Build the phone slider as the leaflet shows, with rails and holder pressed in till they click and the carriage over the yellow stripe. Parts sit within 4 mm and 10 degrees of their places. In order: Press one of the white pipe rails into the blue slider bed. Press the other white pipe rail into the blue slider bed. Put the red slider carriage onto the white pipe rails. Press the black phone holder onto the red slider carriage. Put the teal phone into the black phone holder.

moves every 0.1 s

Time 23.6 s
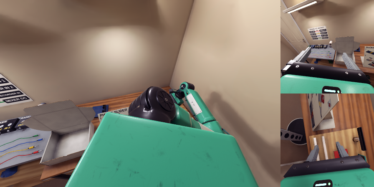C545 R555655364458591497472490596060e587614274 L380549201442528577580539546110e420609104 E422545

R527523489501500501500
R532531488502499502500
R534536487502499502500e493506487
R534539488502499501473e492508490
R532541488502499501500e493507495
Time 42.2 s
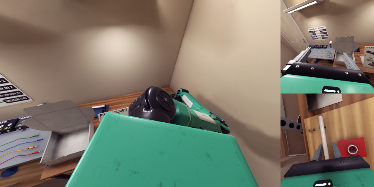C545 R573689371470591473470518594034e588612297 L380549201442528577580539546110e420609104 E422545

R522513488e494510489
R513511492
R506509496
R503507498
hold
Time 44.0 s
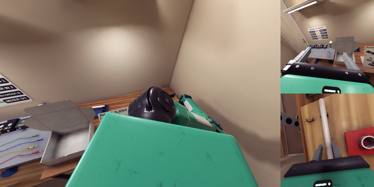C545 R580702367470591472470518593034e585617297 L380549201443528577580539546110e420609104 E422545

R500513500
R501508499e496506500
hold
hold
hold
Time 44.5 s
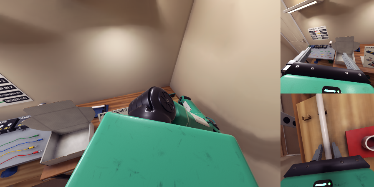C545 R580706367470591472470518594034e583619298 L380549201443528577580539546110e420609104 E422545

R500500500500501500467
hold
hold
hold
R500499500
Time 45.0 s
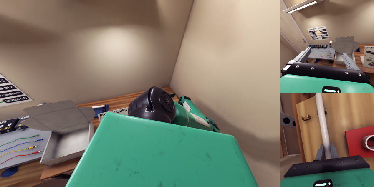C545 R580706367470591473471518594021e583619298 L380549201442528577580539546110e420609104 E422545

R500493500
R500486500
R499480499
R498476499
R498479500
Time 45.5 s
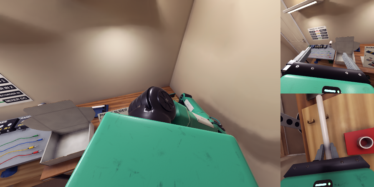C545 R579697367470592473471518594022e586616295 L380549201442528577580539546110e420609104 E422545

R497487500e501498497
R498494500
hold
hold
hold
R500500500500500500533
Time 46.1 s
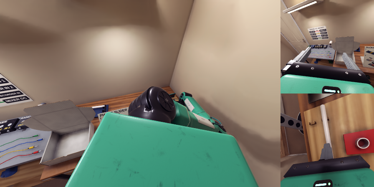C545 R578695367470591473471518594000e587615294 L380549201442528577580539546110e420609103 E422545

hold
hold
hold
R501499499
R502503499
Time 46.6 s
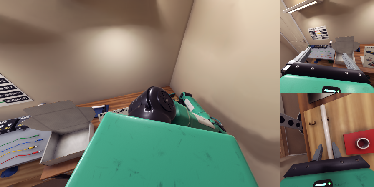C545 R578695367470591473471518594033e587615294 L380549201442528577580539546110e420609104 E422545

R503510498
R502517499
R502520499501499500500
R501518499
R500513500
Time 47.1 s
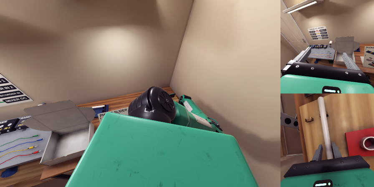C545 R579704366470591473470518594033e584618296 L380549201443528577580539546110e420609103 E422545

R500508500
R501505500
R501503500
hold
hold
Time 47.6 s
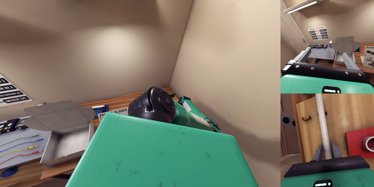C545 R579706367470592473470518594033e584619297 L380549201442528577580539546110e420609104 E422545

R500500499500500500467
hold
hold
hold
R500498500
R500492500e500500497
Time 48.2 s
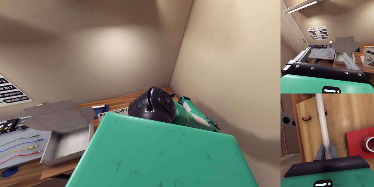C545 R579706366470592473470518594021e584619297 L380549201442528577580539546110e420609104 E422545

R500486500
R499479500
R498475500
R497480499
R497488499
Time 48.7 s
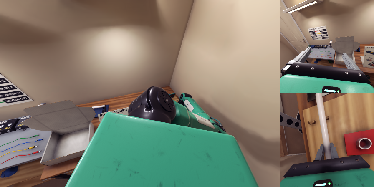C545 R578696367470592473470518594021e587616294 L380549201442528577580539546110e420609104 E422545

hold
R500498500
hold
hold
R499493508e499501506
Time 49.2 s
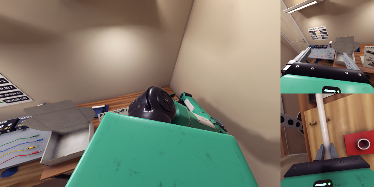C545 R578695367470592473470518594021e587615294 L380549201442528577580539546110e420609104 E422545

R497486518e500499514
R495482531e499496527
R492480541e497495537
R488480547e494495542
R486480547e492494543
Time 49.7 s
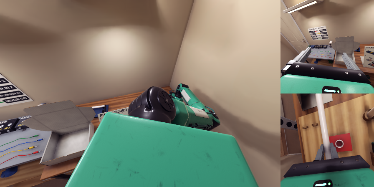C545 R573685387470591473470518594021e585613309 L380549201443528577580539546110e420609103 E422545

R482478545e490493542
R479477543e489493541
R476476541e487493539
R473475538
R469474535
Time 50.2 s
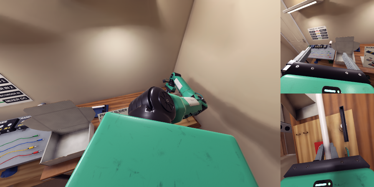C545 R559672410470591473470518594021e579609331 L380549201443528577580539546110e420609103 E422545

R466474531500501500500
R463473526
R461473522e484496523
R458473518e484498520
R456473514500501500500e485497519
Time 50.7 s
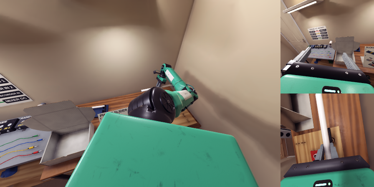C545 R537657424470592473471518594021e570605346 L380549201442528577580539546110e420609103 E422545

R455473510e486497517
R453474506500501501500e486499515
R452476502e486500513
R452477499e490493514
R452479496500501500500e493487514
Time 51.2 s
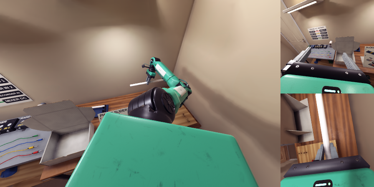C545 R510644426470592474473518594021e563603354 L380549201443528577580539546110e420609103 E422545

R451480493
R450481491500501501500
R450483490
R450485488500501501500
R450487486
